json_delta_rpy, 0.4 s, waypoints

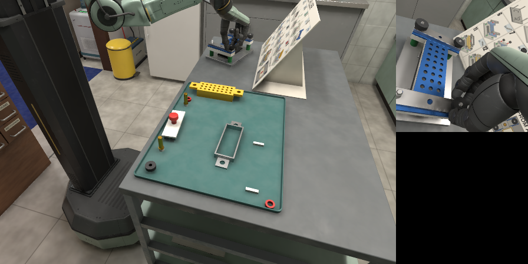R 507 356 970, 0 0 -100, 63 78 0, 17, tips 20 36 149, 31 70 150, 7 72 150, -13 49 73. Camera 704 -603 1370, -24 69 -68, 94 34 1

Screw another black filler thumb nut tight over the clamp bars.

{"arm": {"position": {"x": -0.2, "y": -0.9, "z": 0.5}, "rotation": {"roll": -0.2, "pitch": -0.1, "yaw": -8.7}, "grip": 0.02, "thumb": {"thumb_x": 3.0, "thumb_y": 32.9, "thumb_z": -12.5}, "index": {"index_x": -3.4, "index_y": -17.0, "index_z": -6.8}, "middle": {"middle_x": -0.1, "middle_y": -15.0, "middle_z": -7.0}, "ring": {"ring_x": 0.0, "ring_y": 1.6, "ring_z": -4.2}}}
